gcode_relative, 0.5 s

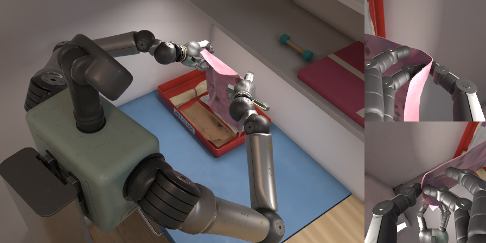R 671 -9 386, 79 51 -33, -44 10 -89, 0, tips 0 -13 146, 23 38 147, 0 5 142, -23 38 147. L 713 192 377, 89 -11 -44, 44 -6 90, 0, tips 0 11 146, 23 -30 147, 0 -4 139, -23 -30 147. Base. Camera -284 -606 1349, 50 47 -73, 69 -73 1

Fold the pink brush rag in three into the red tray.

T1 G91 G1 X27.4 Y31.0 Z-2.0 A-0.5 B-0.2 C-0.8 S0.0
T2 G91 G1 X27.1 Y31.2 Z-1.9 A0.0 B-0.1 C1.3 S0.0
